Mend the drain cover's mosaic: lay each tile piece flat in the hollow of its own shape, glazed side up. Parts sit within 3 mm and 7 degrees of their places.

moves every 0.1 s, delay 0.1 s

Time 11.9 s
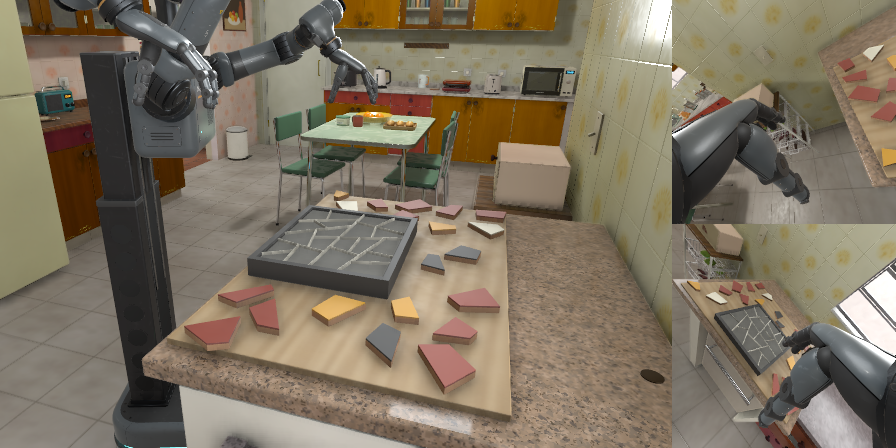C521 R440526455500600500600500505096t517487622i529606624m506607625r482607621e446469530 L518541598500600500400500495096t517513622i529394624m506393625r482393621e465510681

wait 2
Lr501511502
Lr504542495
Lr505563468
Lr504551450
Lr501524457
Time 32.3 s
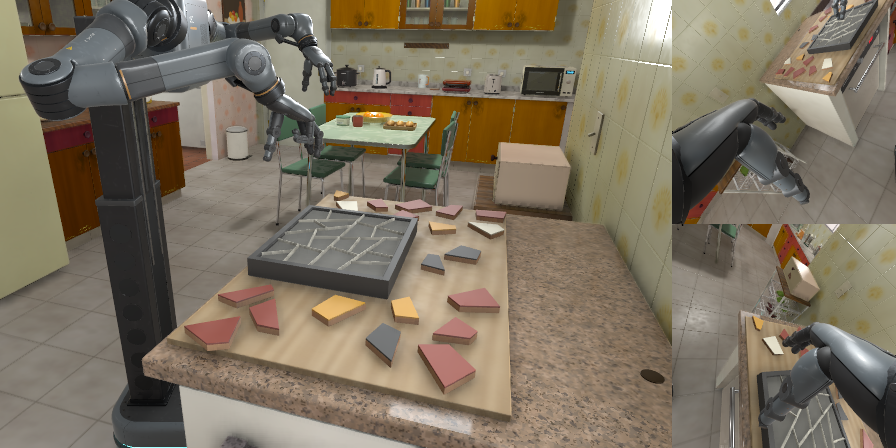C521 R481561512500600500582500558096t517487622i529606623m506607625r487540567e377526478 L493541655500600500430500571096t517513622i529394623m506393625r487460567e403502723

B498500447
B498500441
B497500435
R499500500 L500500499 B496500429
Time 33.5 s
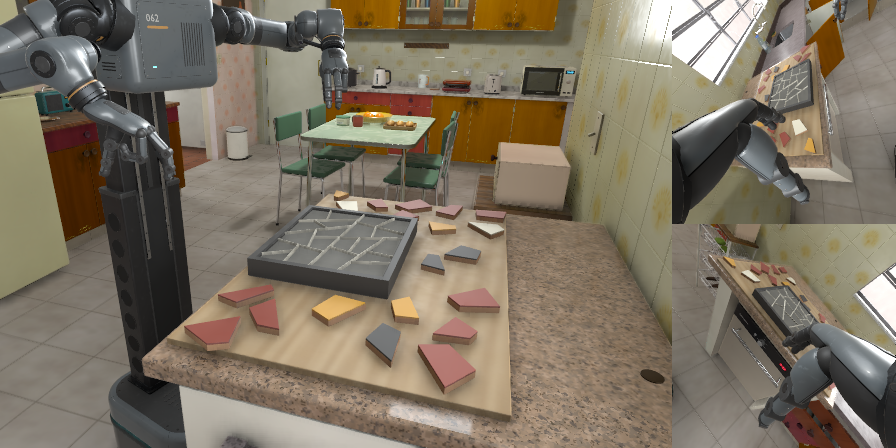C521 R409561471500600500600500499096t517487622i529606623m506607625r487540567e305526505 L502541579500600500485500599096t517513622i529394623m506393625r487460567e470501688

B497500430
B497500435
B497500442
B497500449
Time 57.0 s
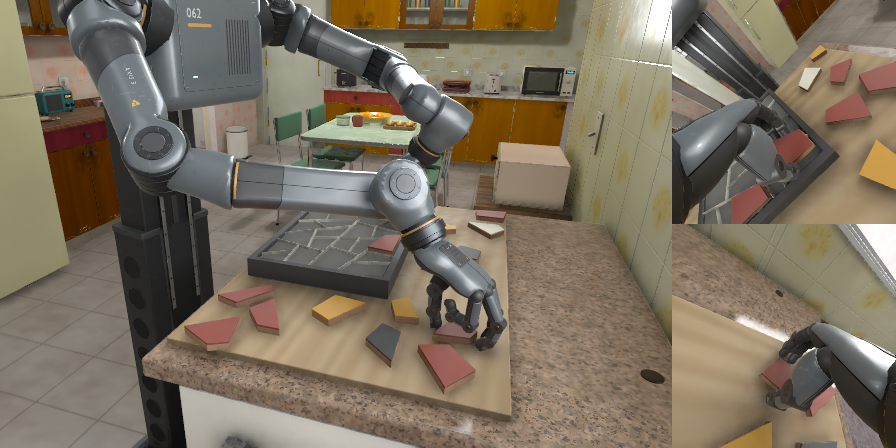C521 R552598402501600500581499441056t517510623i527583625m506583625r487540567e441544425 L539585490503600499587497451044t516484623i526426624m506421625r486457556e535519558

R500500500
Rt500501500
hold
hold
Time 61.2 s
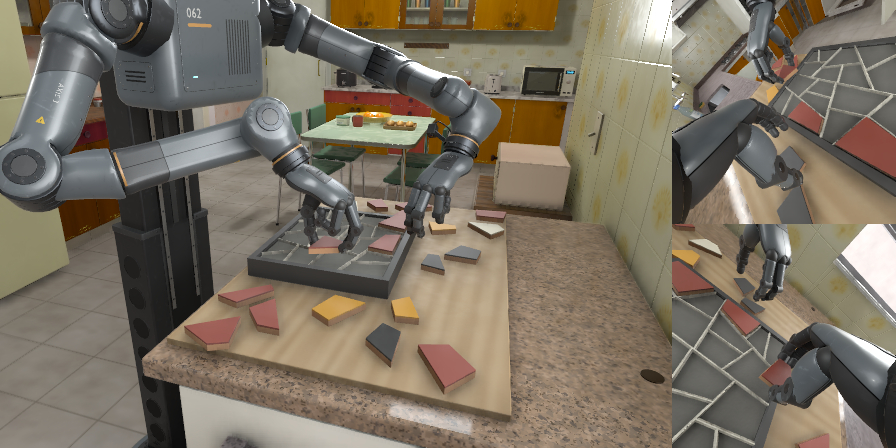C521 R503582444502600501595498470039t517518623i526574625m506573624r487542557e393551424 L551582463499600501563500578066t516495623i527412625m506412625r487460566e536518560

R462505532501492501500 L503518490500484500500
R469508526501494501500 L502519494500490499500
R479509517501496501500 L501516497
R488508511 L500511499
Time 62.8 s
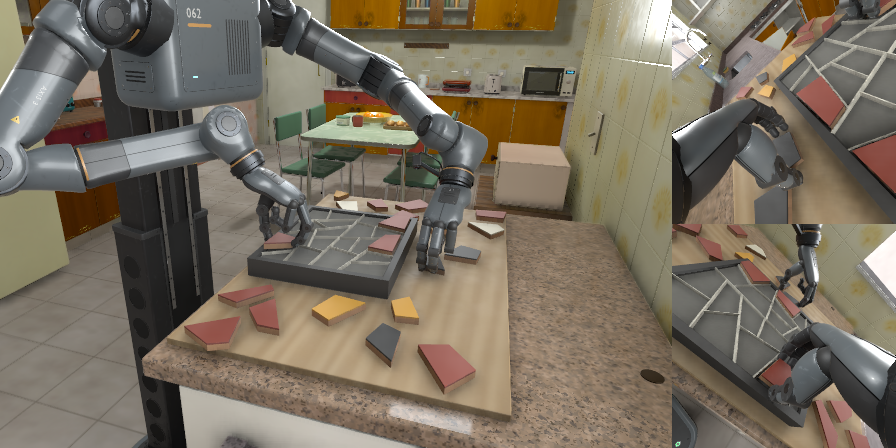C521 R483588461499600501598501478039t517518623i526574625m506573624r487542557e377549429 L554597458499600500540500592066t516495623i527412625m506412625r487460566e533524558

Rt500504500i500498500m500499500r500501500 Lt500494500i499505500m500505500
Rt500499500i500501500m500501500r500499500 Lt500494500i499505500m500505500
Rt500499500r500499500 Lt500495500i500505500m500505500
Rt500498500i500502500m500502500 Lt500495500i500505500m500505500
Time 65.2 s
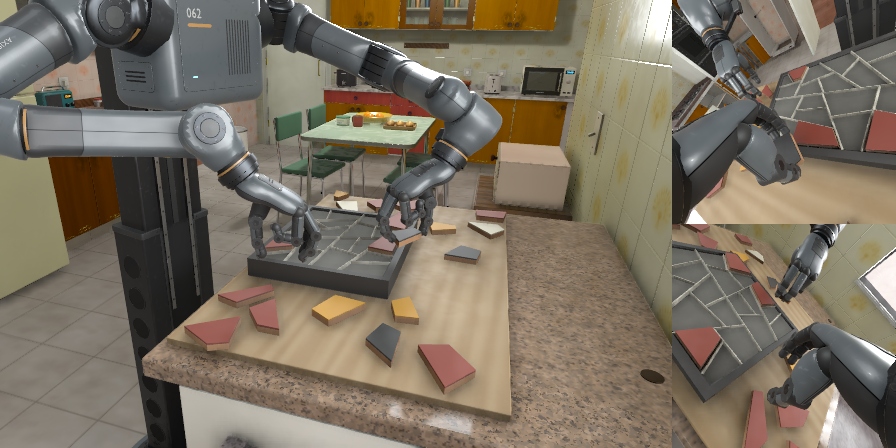C521 R485582429501600500600499505051t517514624i527581625m506580625r487540567e373526411 L538582453500600502596499527049t517487624i526422625m506420625r487458557e533517538

R493508470500492499500 L479500493501533499500
R492514472500492500500 L480500493500532499500
R492517476500493500500 L483503494500528500500
R492518482501494499500 L486506496500523500500
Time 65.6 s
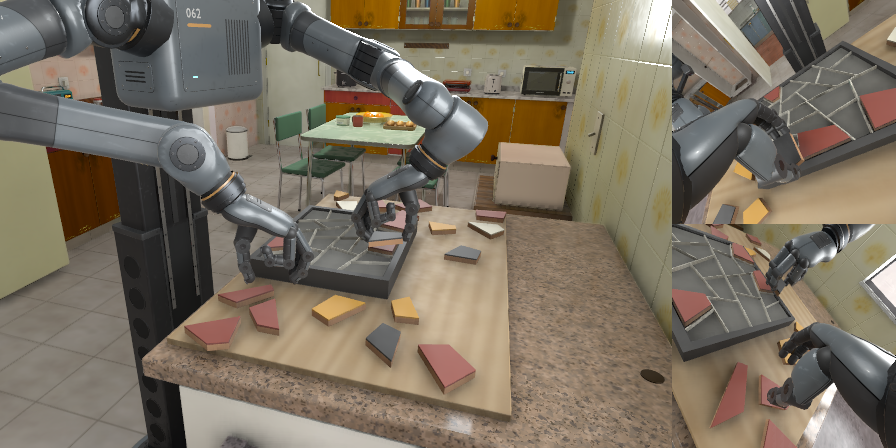C521 R482586416502600500598498518051t517514624i527581625m506580625r487540567e372514407 L529582450502600502598499478049t517487624i526422625m506420625r487458557e527515523

R494514488500496499500 L490507498500516499500
R496509493500498500500 L494506499500509499500
R498505498500499500500 L497504500500504500500
hold
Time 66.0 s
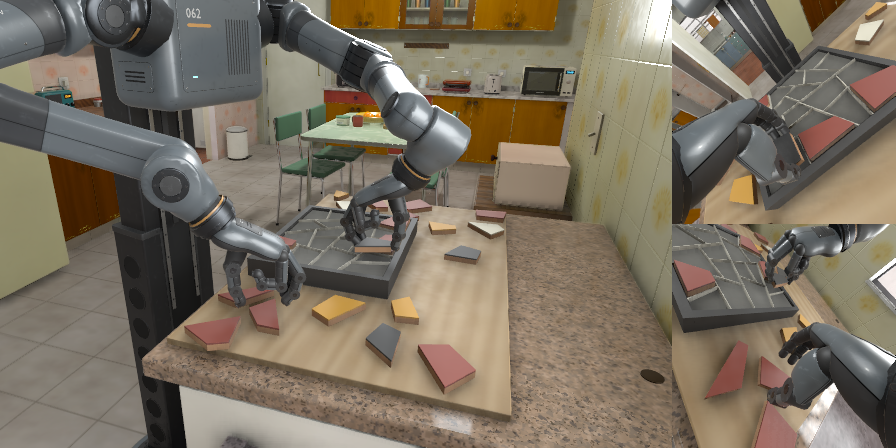C521 R480592411503600501597497523051t517514624i527581625m506580625r487540567e372511405 L525585449503600501591498458049t517487624i526422625m506420625r487458557e522516516

R500500500
hold
R500500500
R500502502500499500500 L501501500499501500500
R500504503 L501503501498502500500
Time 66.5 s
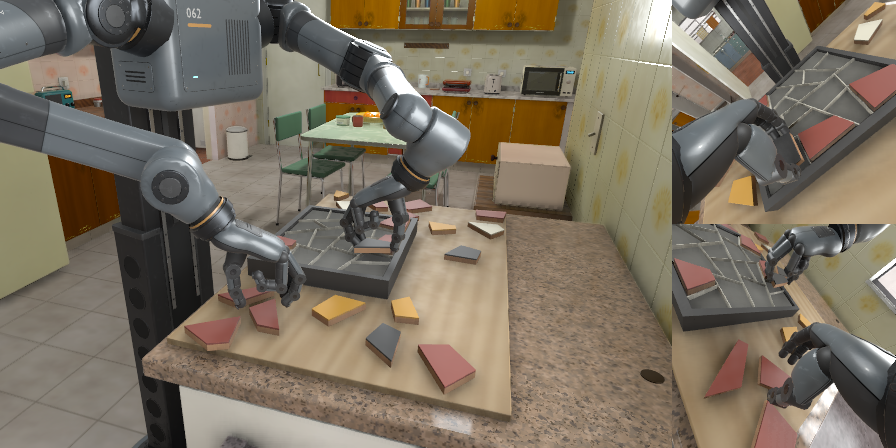C521 R480592411503600501597497523051t517514624i527581625m506580625r487540567e372511405 L525585449503600501590498457049t517487624i526422625m506420625r487458557e521516516

R501507502 L501505501
R500509501 L501505501499501500500
R500509501 L500505500
R500508500 L500505500
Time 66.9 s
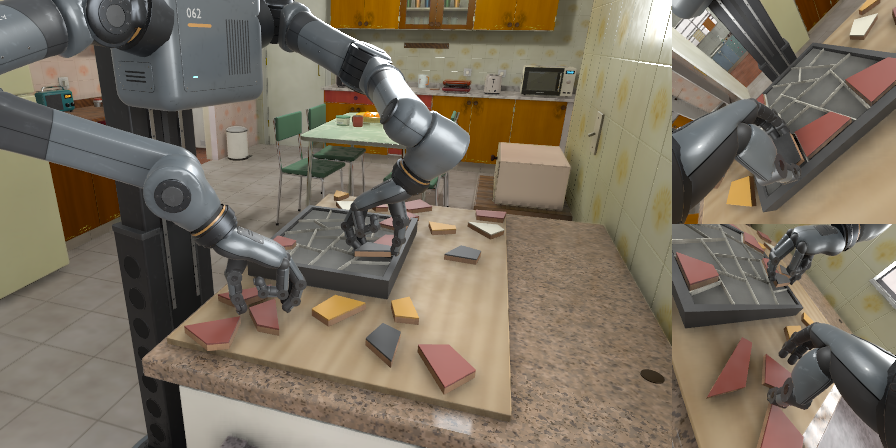C521 R480596412503600501597497524051t517514624i527581625m506580625r487540567e373514406 L526587449503600499589497455049t517487624i526422625m506420625r487458557e521517516

R500505500 L499504500
R499503500t500503500i500497500m500497500 L499502500t500490499i500505499m500506499r500499499
Rt500505500i500495500m500495500 L500501500t500497500i500502500m500502500r500499500
Rm500495500 Lt500501500i500499500m500499500r500501500
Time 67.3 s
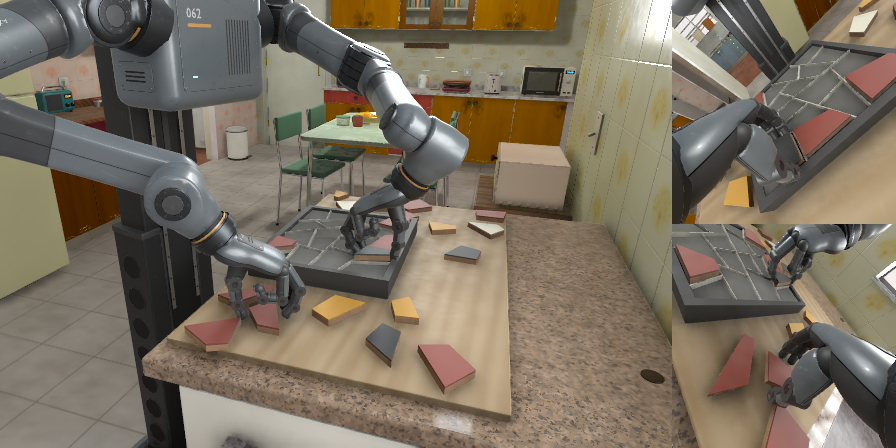C521 R480598412503600501597497524048t517515624i526579625m506579625r487540567e373515406 L526589449503600499589497455050t516487624i526422625m506420625r486457557e520517516

Rt500505500i500495500m500495500 Lt500501500i500498500r500501501
Rt500504500i500495500m500495500 Lt500501500i500498500m500498500
Rt500504500i500495500m500495500 Lt500502500i500497500m500497500
R500500500t500501500i500498500m500495500 Lt500505500i501493500m500494500r500500501
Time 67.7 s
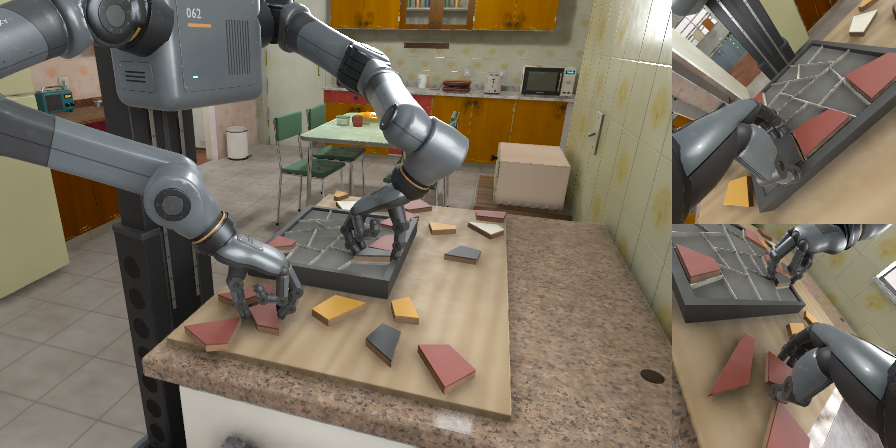C521 R480598412503600501597497524037t517520624i526573625m506573625r487540567e373515406 L526589449503600499589497455054t516489624i527420625m506418625r487458557e520517515

Rt500502500m500499500 Lt500504500m500496500r500501505
Rt501508499i500497500m500498499r500500498 Li500496500m500498500r500502506
Rt501514497i500495499m500496498r500500497 Lr500501506
Rt501514497i500494499m500495498 L500499501r500500504
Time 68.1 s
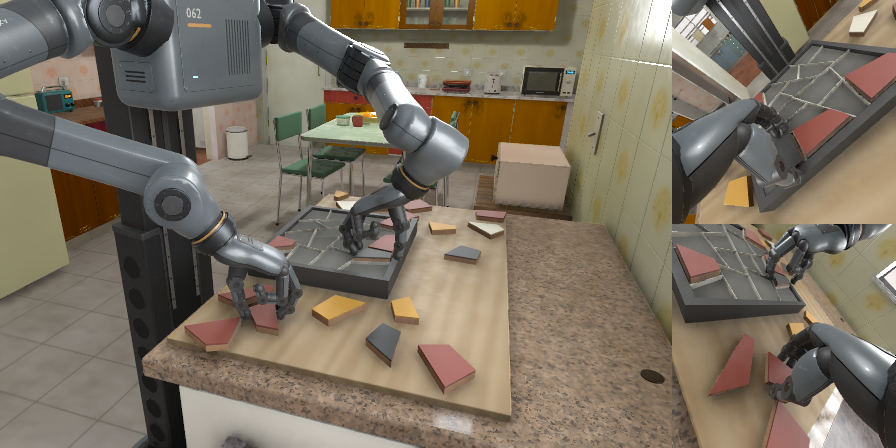C521 R480598412503600501597497524035t517520624i526573625m506571625r487540566e373515406 L526589449503600499589497455063t516493624i527413625m506413625r487460563e520517515

R500496500t501514497i499492498m500493498r500500497 L500496501r500500503
R501490501m500492498r500500497 L501491501500499500500e505494503
R502482502500499500500r500500497 L506486506500496500500e512492510
R503477504500497500500m500493498r500500497 L512484513500492500500t501498500i500501500m500503500
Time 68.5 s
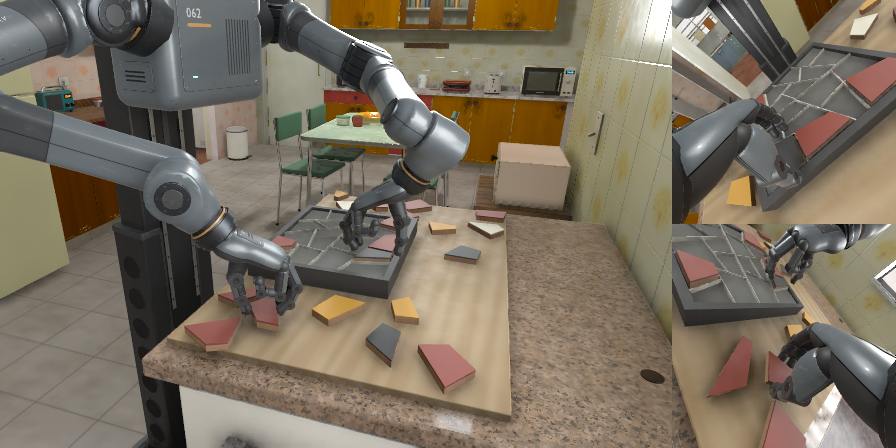C521 R480595412503600501597497524034t517521624i526572624m506571624r487540562e373514406 L526586449503600499590497457063t516493624i527413625m506413625r487460566e521516516

R509474510500493501500 L522488522500486501500t501499500i500499500m500501500
R516474518500489501500r500501497 L531492530500480501500t501494500i500502500m500503500r500500499
R523479527501483501500 L538496537500475501500t500497500i500503500r500500501
R527484534501478501500 L542499542501472501500t500497500i500501500m500503500r500499500e518499552
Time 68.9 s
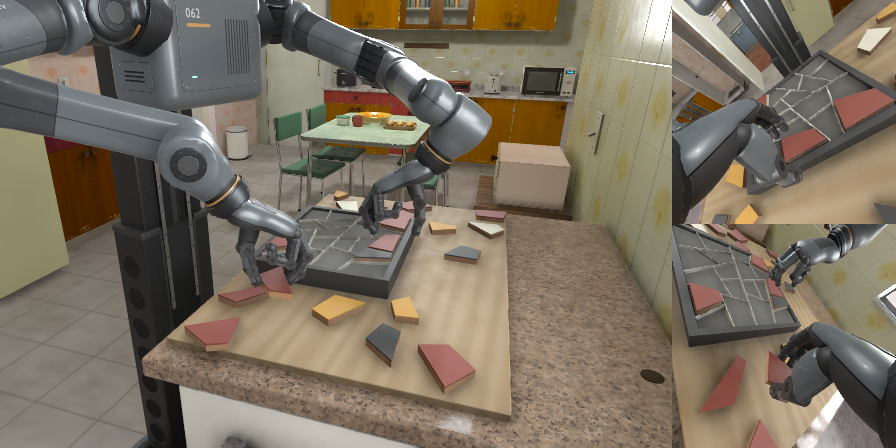C521 R485584417502600501593498536034t517521624i526572624m506571624r487541559e376509403 L536581459502600500598498480059t517490624i527414625m506416625r487460566e530515529

R528490540501475500500r500501498 L544500544501471501500t500501500m500501500r500500501e514497552
R527497543501475501500 L544500544500471501500t500499500i500500499m500501500e510497549
R524500545501474501500 L542500544500471501500t500501500i500502500m500499500
R521499547501474501500 L542500543500471500500i500502500
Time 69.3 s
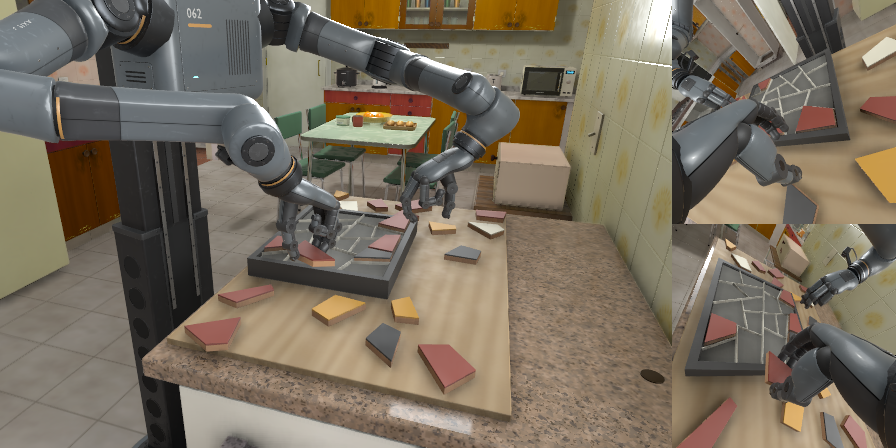C521 R497581436500600503573498568034t517521624i526572624m506571624r487542557e392518400 L556581478501600501597499524056t517489624i527415625m506417625r487460567e537514552

R517499549501474501500 L543500543500472500500
R515500551501474500500 L543500544500472501500
R512500553501474500500 L543501544500471500500e497492532
R509499554500474501500 L543503543499471500500
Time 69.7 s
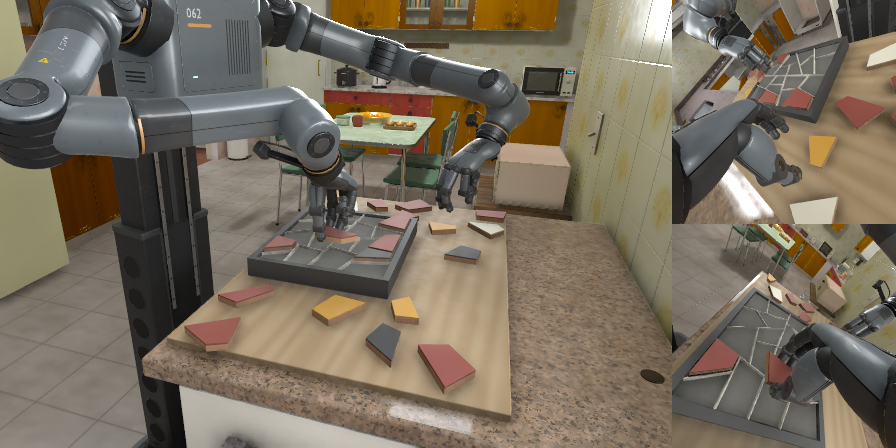C521 R504581458498600503540498592034t517521624i526572624m506571624r487542556e412528402 L575581497499600501578500563057t517490624i527417625m506416625r487460567e537514569

R507499556500474501500 L543508543499471500500
R504500555500475501500 L541514542500473500500
R501503550500478500500 L537517537500476500500
R500506541501482500500 L529518530500480500500
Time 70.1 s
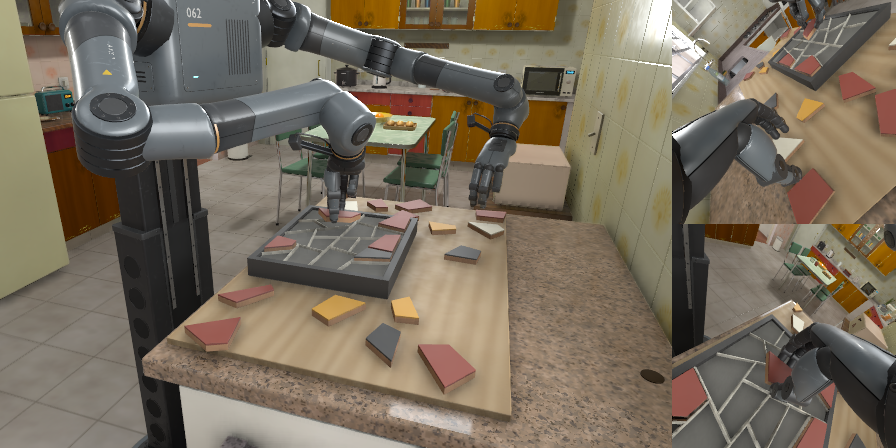C521 R507581482496600501502499600034t517521624i526572624m506571624r487542556e433532409 L594585516499600499544501590057t517490624i527417625m506416625r487460567e535513578

R499507529501487500500 L519515520500486499500
R498506516500493500500 L512509511500492499500
R498504507500497500500 L505504504500496499500
hold
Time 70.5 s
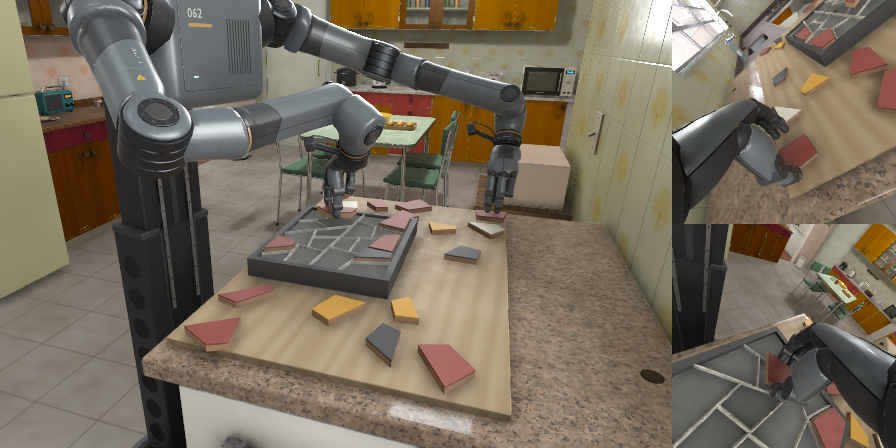C521 R506584493495600500485499599034t517521624i526572624m506571624r487542556e444535417 L602591524499600498526502596057t517490624i527417625m506416625r487460567e534516578

hold
hold
R499501499502500497500 L500503501
R498503498502499495500 L500505500
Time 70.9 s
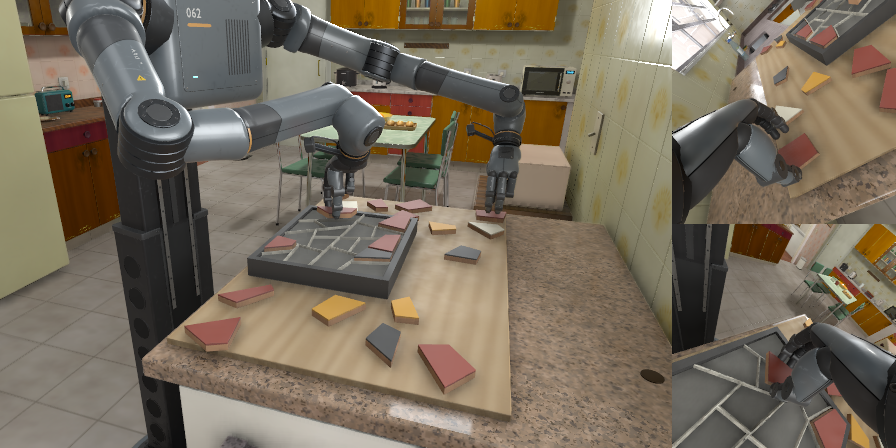C521 R506585493497600502485498599034t517521624i526572624m506571624r487542556e443535416 L602592524500600499526501596057t517490624i527417625m506416625r487460567e534516578

R498505498501499496500 L499507499500500501500
R499507499 L499509499
R500507499 L500510500
R500506500 L500509501
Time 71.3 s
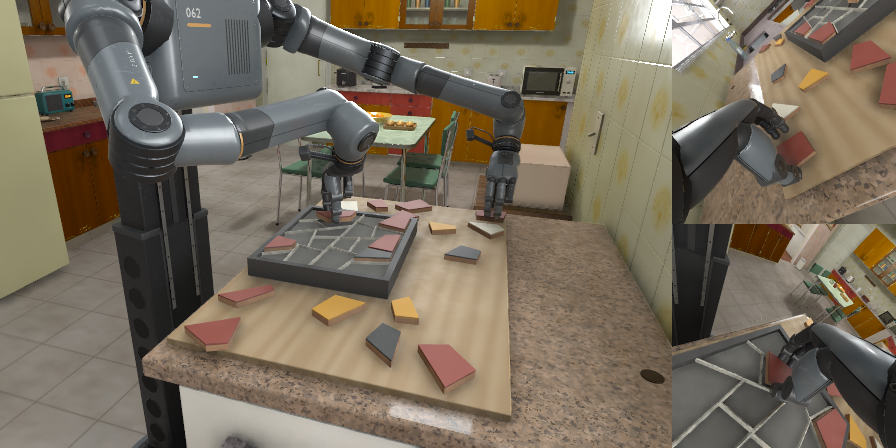C521 R506587493501600503484497599034t517521624i526572624m506571624r487542556e441536416 L602595523499600499526502596057t517490624i527417625m506416625r487460567e534517575

R500504501 L500506501
R500503501t501511498i500495499m500495499r500501500 L500504500t500498500i500502500m500503500
Rt500504500i500498500m500498500r500501500 Lt500496500i500505500m500505500
Rt500499500i500501500m500501500r500499500 Lt500496500m500505500
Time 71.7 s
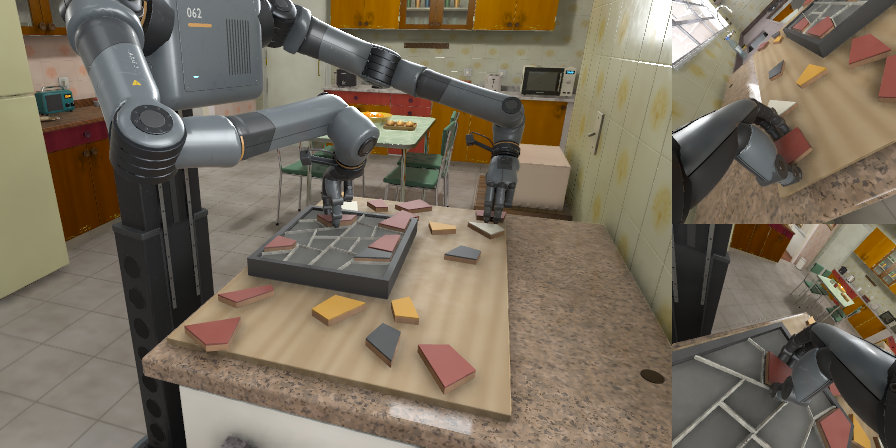C521 R506589493500600503484498599034t517521624i526572624m506571625r486543556e441537416 L602597524499600499526502596055t517489624i527418625m506418625r487460567e534518573

Rt500499500i500501500r500499500 Lt500496500i500505500m500505500
Rt500498500i500502500m500502500 Lt500496500i500505500m500505500
Rt500498500i500502500m500502500 Lt500496500i500505500m500505500
Rt500495500i501505500m500506500r500500502 Lt500496500i499506500m500506500
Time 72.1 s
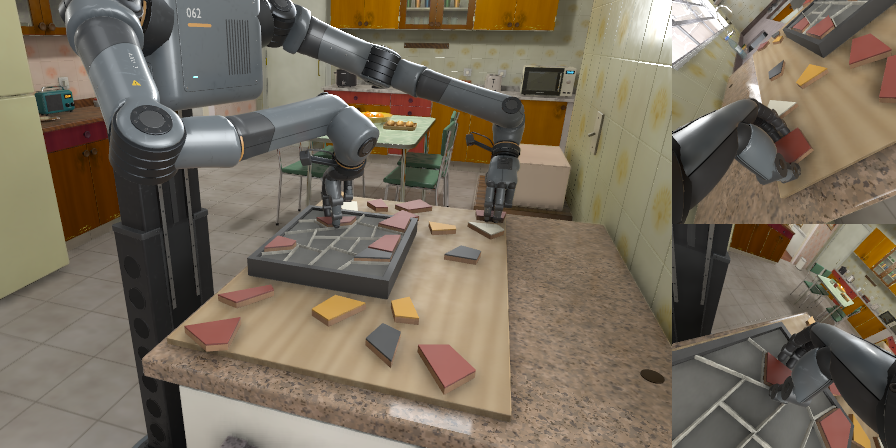C521 R506589493501600503484498599038t516519624i526574625m506573625r487542556e441537416 L602597523499600499526502596044t517485624i526424625m506424625r487460567e534518573

Rm500506500r500499505 Lt500499500i500501500m500501500
Rr500499507 Lt500494499i500502499m500502499r500500499
Rr500499506 Lt501488498i500504499m500504498r500500497
Rr500499505 L499499500t501486498i500506499m500506498
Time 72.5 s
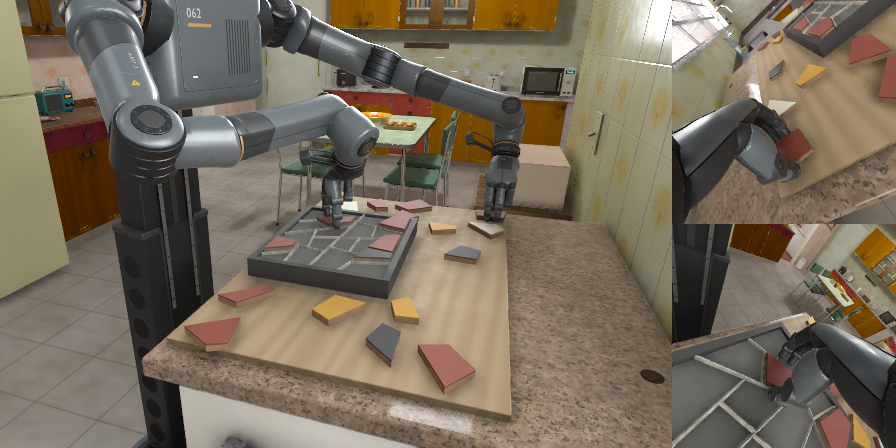C521 R506589493501600503484498599048t516515624i526579625m506579625r487541562e441537416 L602597524499600499526502596042t517484624i526426625m506425625r487460566e534518573

R500496499r500500503 L499495500r500500497e501494505
R499491498r500500502 L500490500t501486498i499508499m500508498r500500497
R499485492500503500500 L499482498r500500497
R499482483500506500500t501498500i500503500m500502500 L496476496500498500500r500500497
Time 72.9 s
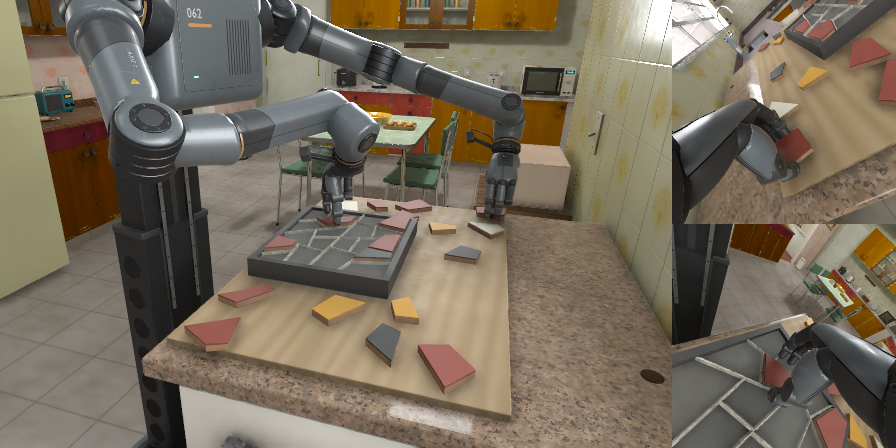C521 R506586492501600503484498599048t516514624i526579625m506579625r487540566e441536416 L602595524499600499526501597041t517483624i526426625m506426625r487460562e535517575

R499483471500511500500t501492500i501508500m500508500 L490474491500495499500
R499486459500516500500t500487500i501513500m500513500 L482474484500492499500r500500497
R499491448500520500500t500487500i501513500m500513500 L472479476500488499500
R499496442499522500500 L464484469500485499500e491480530
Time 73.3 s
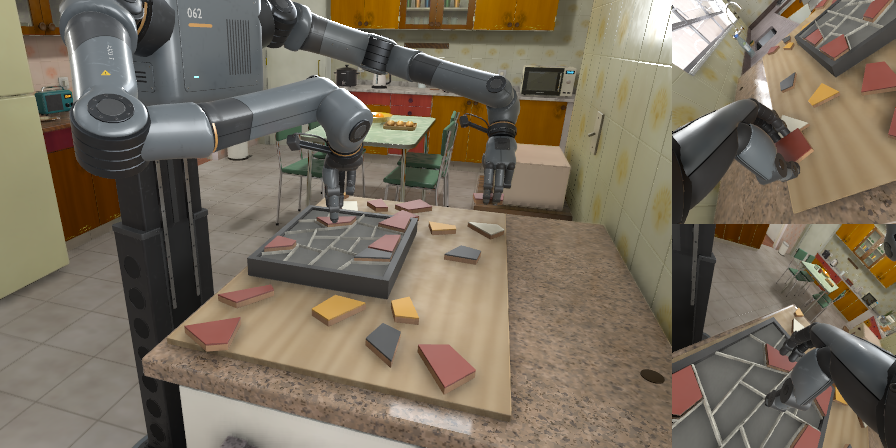C521 R506579477501600503504497600068t517505624i527589625m506589625r487540566e432533409 L597584519500600499517501599041t517483624i526426625m506426625r487460559e533511586

R499500440499523501500 L458492464500483499500r500499499e492481523
R500500439499523501500 L456497463500482499500e493485517
R500500439499524500500 L454499463499482500500e495491511
R500500440499524500500 L453499464499482500500r500499499
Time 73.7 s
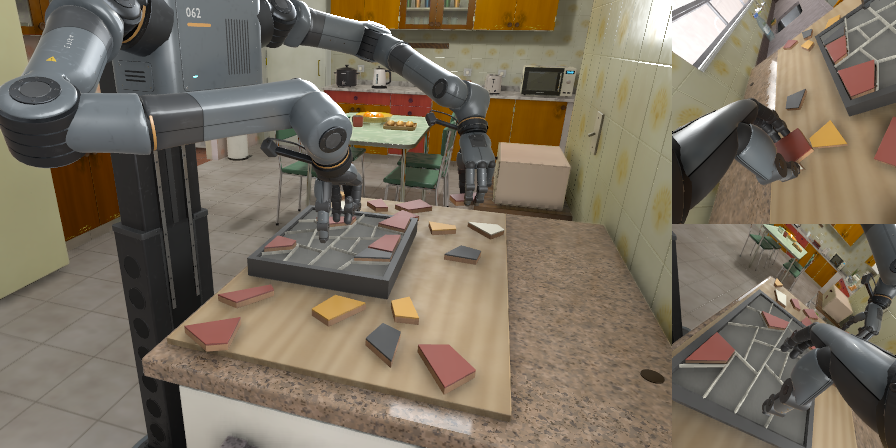C521 R506579447501600501543499590079t517499624i528595625m506595625r487540566e412526401 L576582502502600501487500599041t517483624i526426625m506426625r487459558e529503597

R500500441499523501500 L453498464500481499500
R500500441499522501500 L452499464500481499500
R500499449499519500500e484488496 L454498466499481499500
R500500458499516500500e489488496 L455498466499481499500
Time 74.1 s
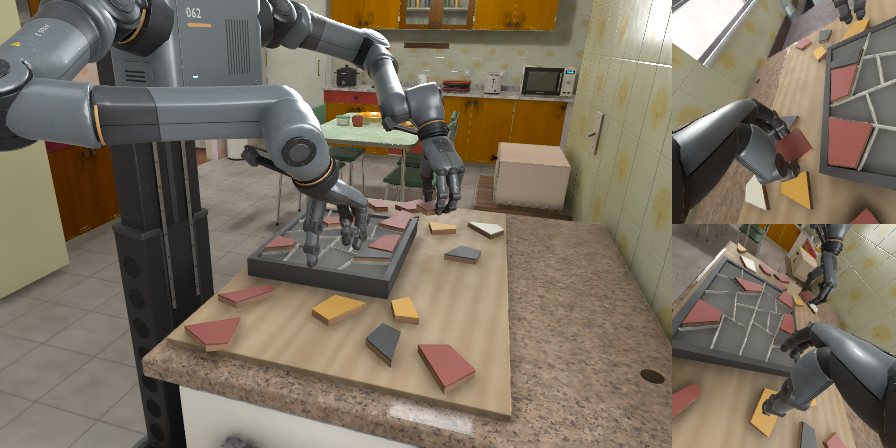C521 R506579425500600501567500574079t517499624i528595625m506595625r487540566e404522399 L558582489502600502464499593041t517483624i526426625m506426625r487458557e528509597

R500500471499511500500e493493498 L455498467500481499500
R500500482500507500500 L453498468500480499500
R500500492 L452498468500481499500
L451499468501481500500
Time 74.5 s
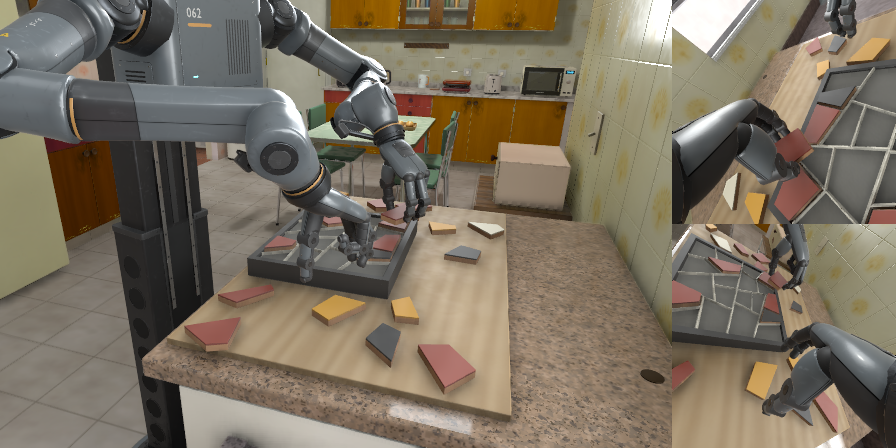C521 R506579413500600501578500563079t517499624i528595625m506595625r487540566e401519398 L537581475503600503439500579041t517483624i526426625m506426625r487458557e526527586

R500500501499500500500 L450500469501481500500e490533447
L449500470501482500500e486528443
L448499470501482500500e480526441
L449500471501482500500e474522441
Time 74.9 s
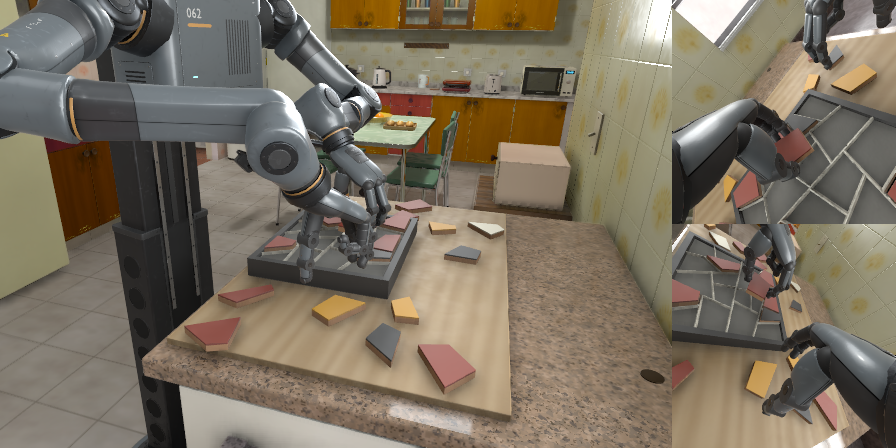C521 R506579413500600500578500563079t517499624i528595625m506595625r487540566e401519398 L515581461502600505419499559041t517483624i526426625m506426625r487458557e521542564

L454500475501484500500
L462500480501487500500
L473505486501491500500
L484509492501495500500
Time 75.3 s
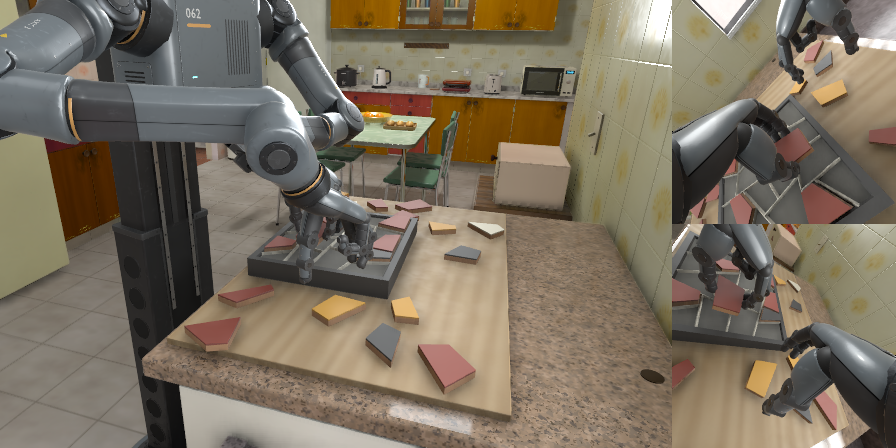C521 R506579413500600500578500563079t517499624i528595625m506595625r487540566e401519398 L496582451502600507408499540041t517483624i526426625m506426625r487458557e509549542

L493510497
L498508500
hold
hold
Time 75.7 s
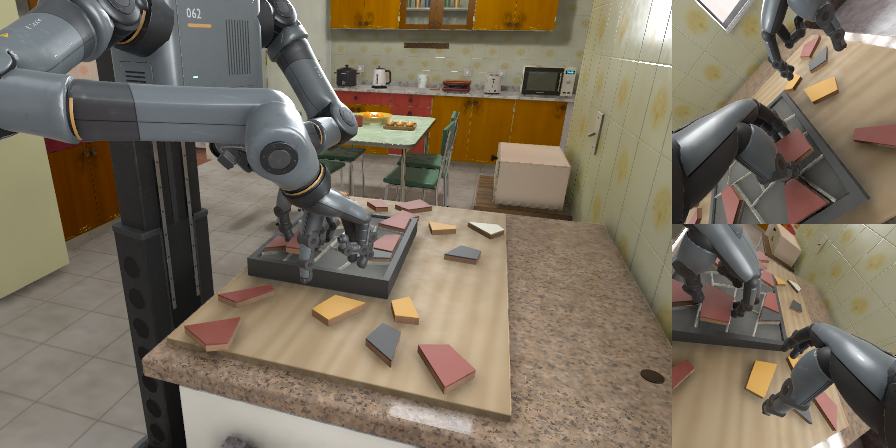C521 R506579413500600500578500563079t517499624i528595625m506595625r487540566e401519398 L493586450502600508407499537041t517483624i526426625m506426625r487458557e505551538

L500500500
hold
L500500500500500501500
L501501501499500503500
L501502502499500504500
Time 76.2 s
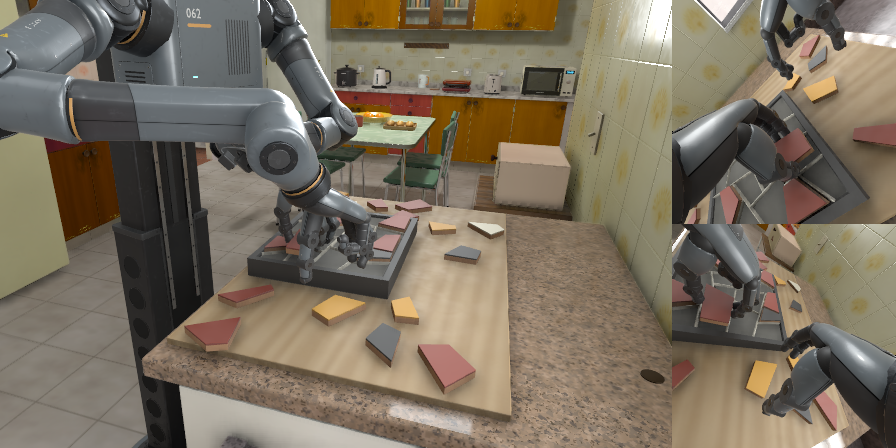C521 R506579413500600500578500563079t517499624i528595625m506595625r487540566e401519398 L493586450500600507407497537041t517483624i526426625m506426625r487458557e505551539

L501504502
L500506500
L499506500
L499504500
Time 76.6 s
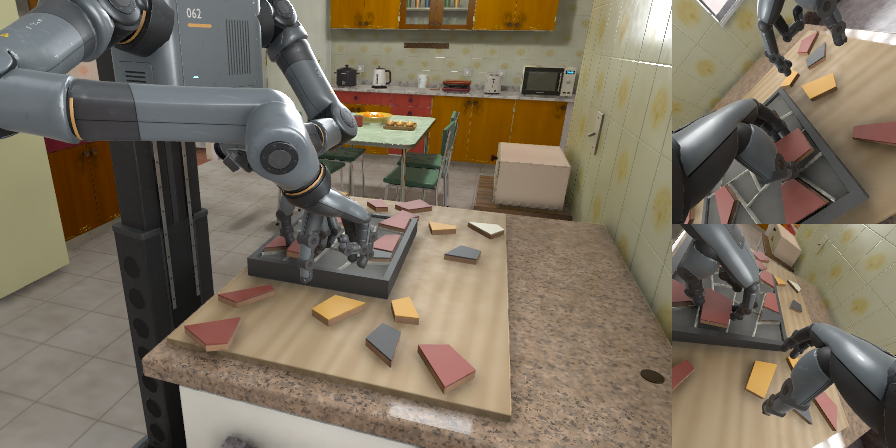C521 R506579414500600500578500563079t517499624i528595625m506595625r487540566e401519398 L493588450497600507407495537041t517483624i526426625m506426625r487458557e505552540

L500503500
L500503500t500489499i500505499m500505499r500499500
Lt500496500i500502500m500502500
Lt500501500i500499500m500499500r500501500
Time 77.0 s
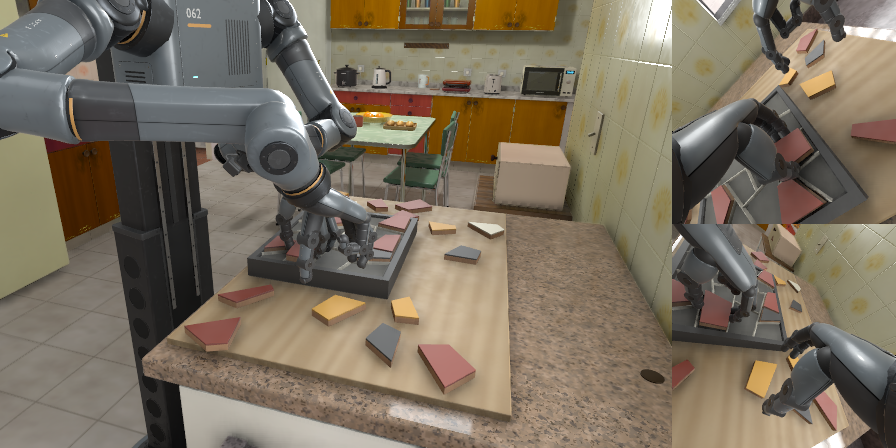C521 R506579413500600500578500563079t517499624i528595625m506595625r487540566e401519398 L493590450498600507407495537041t517484624i526426625m506426625r486458557e505552540

L500499500m500499500r500501500
Lt500502500i500498500m500498500
Lt500502500i500497500m500498500
L500500500500500501500t500505500i501493500m500494500r500501503
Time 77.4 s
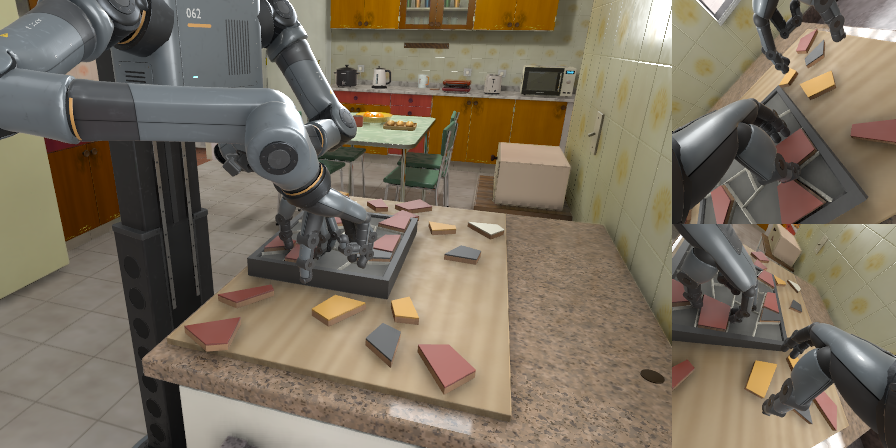C521 R506579413500600500578500563079t517499624i528595625m506595625r487540566e401519398 L493590450498600507407495537045t517485624i526425625m506424625r487458557e505552540

Lt500503500r500501505
Lr500500507
Lr500501506
L500499501r500500505
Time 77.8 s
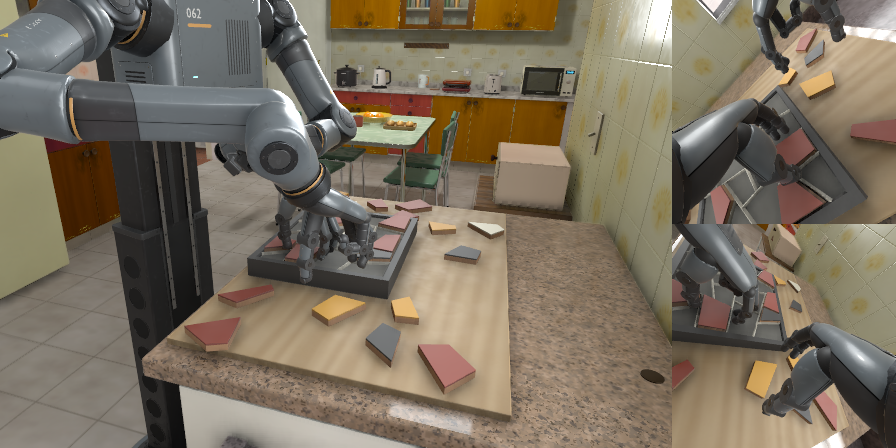C521 R506579413500600500578500563079t517499624i528595625m506595625r487540566e401519398 L493590450497600507407494537054t517489624i527418625m506419625r487459563e505552540

R500500503 L500495501t500499500
R500500506500499500500 L502491501500501500500e505496500
R501500512500498500500 L508485504500503499500e511494504
R502500517500497500500 L516482509500506499500t500503500i500497500m500497500e515493512
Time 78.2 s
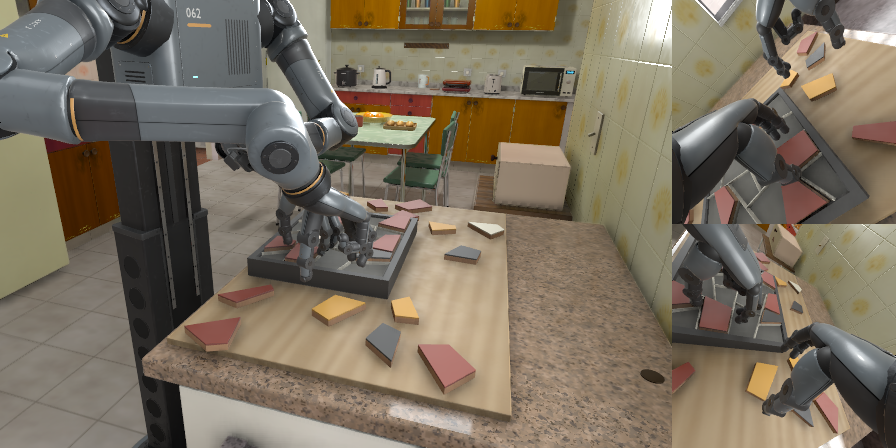C521 R506579415500600500577500564079t517499624i528595625m506595625r487540566e401519398 L494587450497600507408495538054t517488624i527418625m506418625r487459566e506551540

R502500522500496500500 L528483515499510500500t500504500i500496500m500495500e522490525
R502499526500496500500 L539485521499513500500e527486537
R502500528500496500500 L546491527499517500500e528482549
R503500528500495500500 L549496531499520500500e525478558
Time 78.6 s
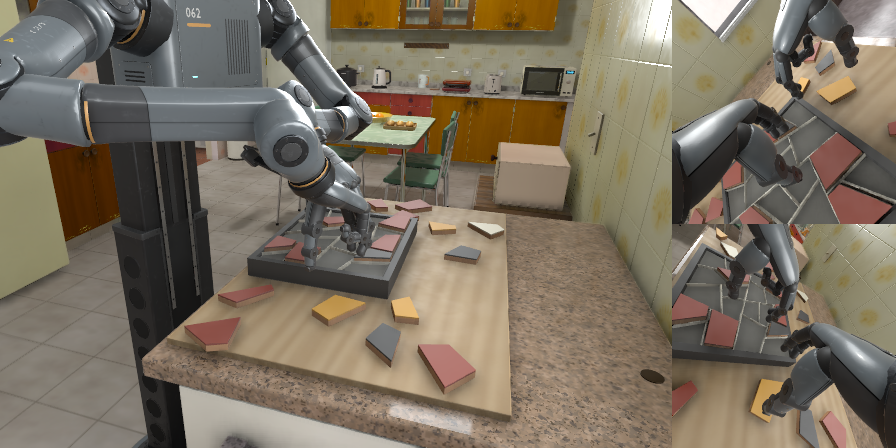C521 R507579425500600500573500568079t517499624i528595625m506595625r487540566e402520399 L507580457498600506415495553061t517492624i527415625m506414625r487459566e515547551

R502500528501495500500 L549499533499520499500e520474560
R502499527501495500500 L547500534499520499500e514469558
R502500527500495500500 L545500535499520500500
R501500527500495500500 L544500536499520500500
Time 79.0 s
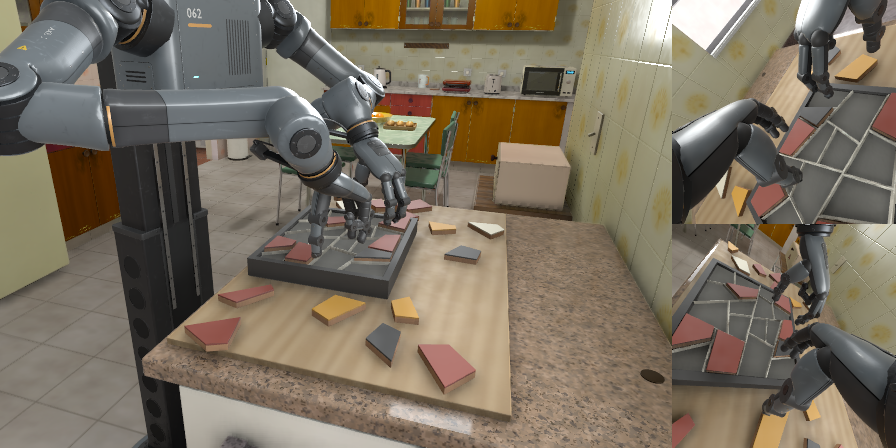C521 R508579437500600500568500573079t517499624i528595625m506595625r487540566e406523400 L529579472500600505436496576061t517492624i527414625m506414625r487459566e524536576

R501500527500496500500 L542501537499521500500
R502500527500495499500 L540501538499521500500
R503500528500495499500 L538501540500520501500
R502501527501495500500 L536501541500520501500
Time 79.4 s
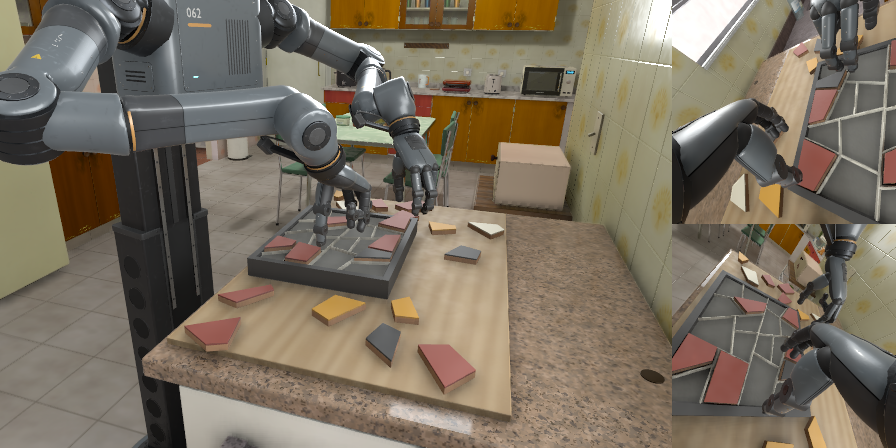C521 R509579449501600500562499578079t517499624i528595625m506595625r487540566e410526401 L547580488501600503462497593061t517492624i527414625m506414625r487459566e525518596

R502500526501495500500 L535501541499521501500
R502500527500495500500 L534501543499521501500
R502500527500496500500 L531500544500520501500
R502500527500496500500 L528500544500519501500
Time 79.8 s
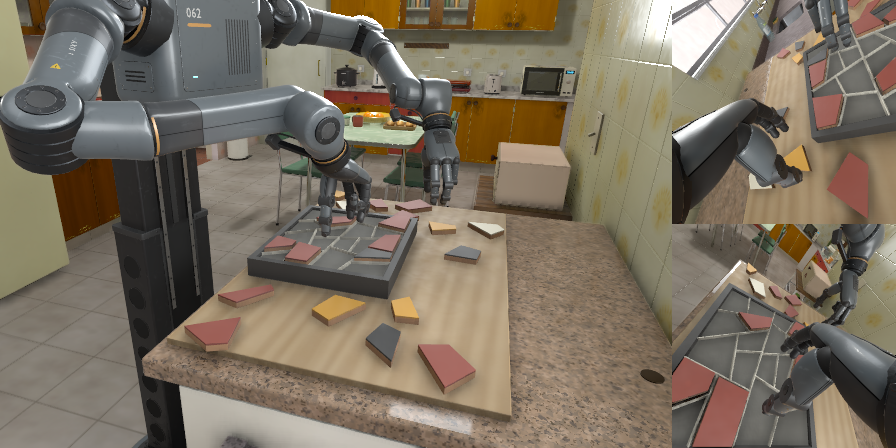C521 R510579463500600501556499583079t517499624i528595625m506595625r487540566e417531404 L565579509501600502495498600061t517492624i527414625m506414625r487459566e524498605

R502500528500495500500 L522500539499518501500
R502500527500495500500 L516500532500515501500
R501500527501495500500 L511501522500510501500
R502500526501495499500 L506500513500506501500
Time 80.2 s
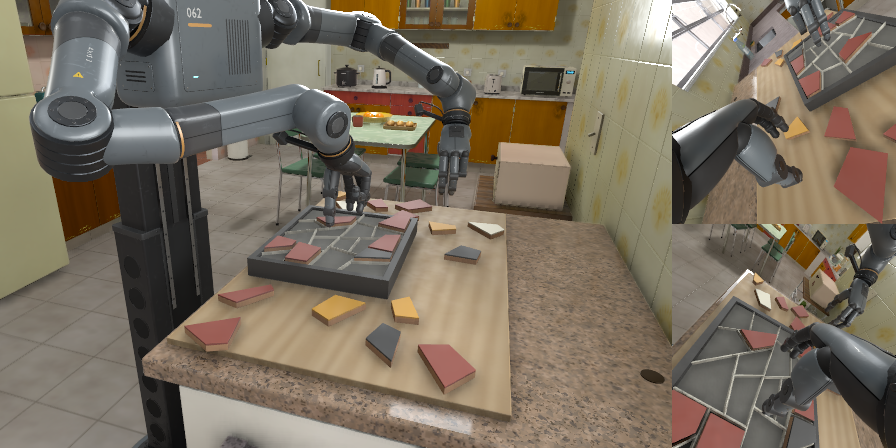C521 R511579473500600501550499586079t517499624i528595625m506595625r487540566e422533406 L573579522501600500515500599061t517492624i527414625m506414625r487459566e523497606

R502500526500496499500 L502500506
R501500527500496500500 L500500501501501500500
R501500528500495500500
R502500527500495500500
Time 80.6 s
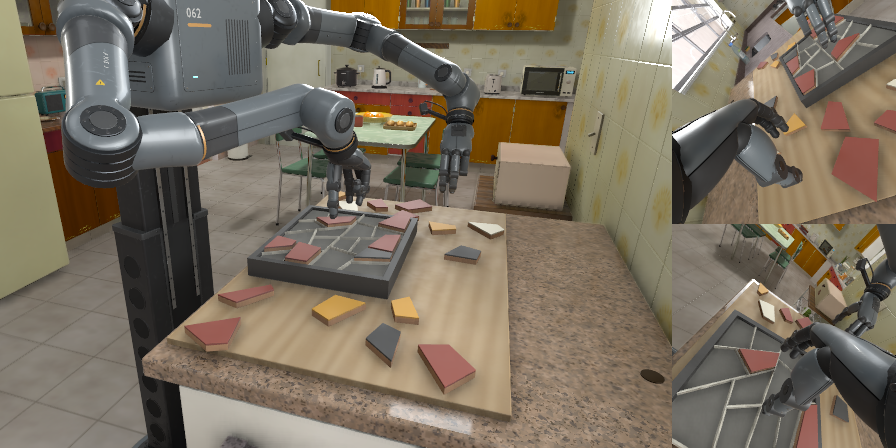C521 R511579485501600501544499590079t517499624i528595625m506595625r487540566e429536410 L574579525500600500519500598061t517492624i527414625m506414625r487459566e523498606

R503500527501495500500
R502500527501495500500
R502499527500495500500
R502500527500496500500
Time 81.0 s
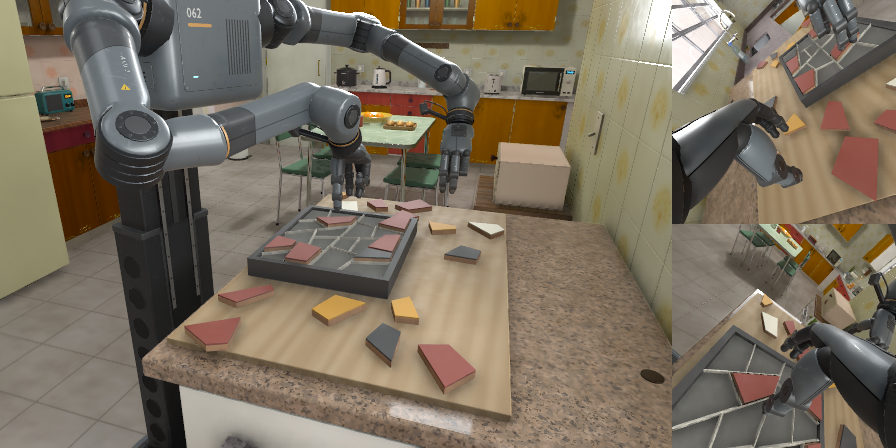C521 R513579497500600501537499593079t517499624i528595625m506595625r487540566e436538415 L574579525500600500519499598061t517492624i527414625m506414625r487459566e523498606

R502500527500496499500
R502500527501495499500
R502499526501495500500
R502500526500495500500
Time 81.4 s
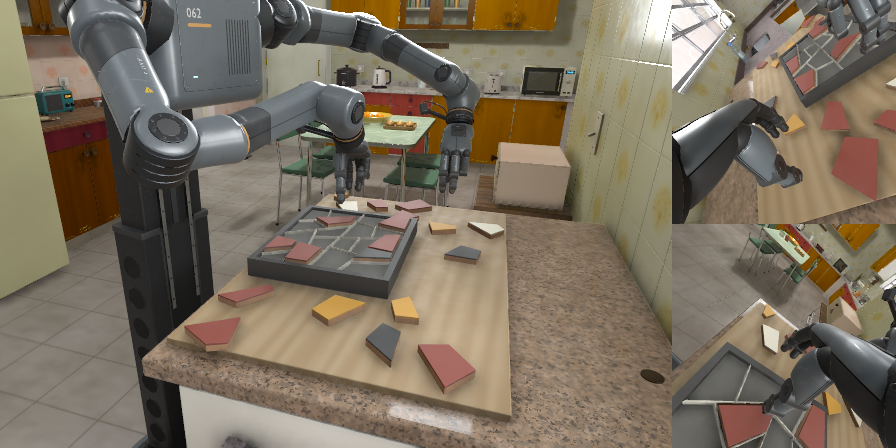C521 R514579509501600502530498595079t517499624i528595625m506595625r487540566e444540421 L574579525500600501519499598061t517492624i527414625m506414625r487459566e523498606

R502500527500496500500
R502500528500496500500
R502502527501495499500
R502505527501495499500
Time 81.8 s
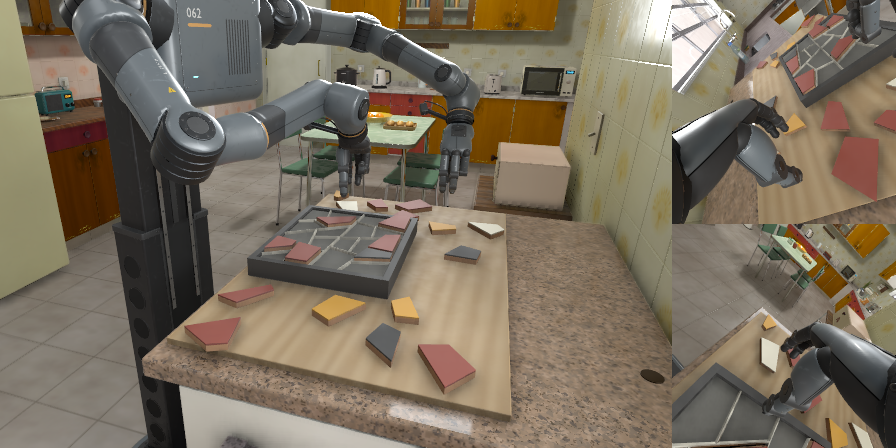C521 R514579521500600502524498597079t517499624i528595625m506595625r487540566e451540429 L574579525500600501519499598061t517492624i527414625m506414625r487459566e523498606

R502511527500495500500
R502517526500496500500
R501520523501496500500
R501519518501497499500
